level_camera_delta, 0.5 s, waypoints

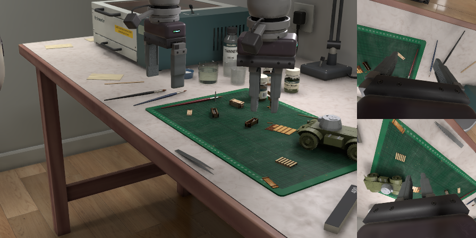R 153 280 786, 3 100 4, -96 2 26, 24. L -30 294 1005, 0 100 0, -55 0 83, 94. Camera 374, 0 37 93, 100 0 0

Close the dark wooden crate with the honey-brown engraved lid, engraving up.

R497512385495452502500 L500500500500500500500
